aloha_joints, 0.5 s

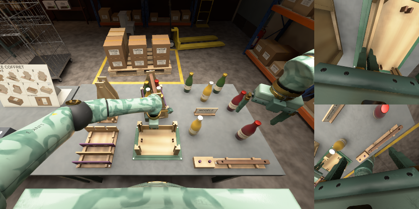R joints 112 78 -116 120 -120 98 -141, 360 -377 309, -1 0 -100, -48 -88 0, 110. L joints 63 7 -97 67 90 -83 0, 438 16 68, -1 0 -100, -100 0 1, 5. Torso joints 462. Base. Head 0 52. Camera 107 0 693, 62 0 -78, 0 -100 0
[1.100, 0.118, -1.689, 1.165, 1.573, -1.454, -0.002, 0.04, 1.950, 1.361, -2.032, 2.087, -2.092, 1.709, -2.457, 1.00, 0.462, 0.000, 0.000, 0.000, 0.000, 0.900]

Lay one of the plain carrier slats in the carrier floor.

[1.062, 0.096, -1.690, 1.097, 1.533, -1.406, -0.050, 0.00, 1.950, 1.360, -2.032, 2.086, -2.091, 1.709, -2.458, 1.00, 0.462, 0.000, 0.000, 0.000, 0.000, 0.900]
